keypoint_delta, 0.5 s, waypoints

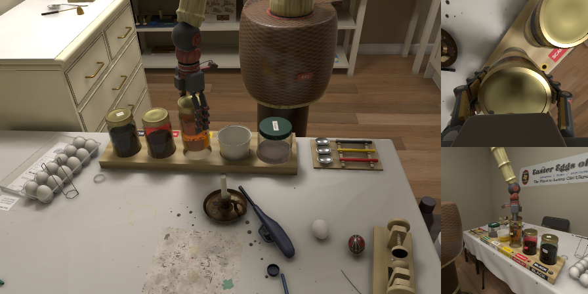R -126 675 982, -3 100 -2, -56 0 83, 91. Camera 837, -4 63 78, 100 6 0

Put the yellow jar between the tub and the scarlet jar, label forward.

R501502502493500508506501490
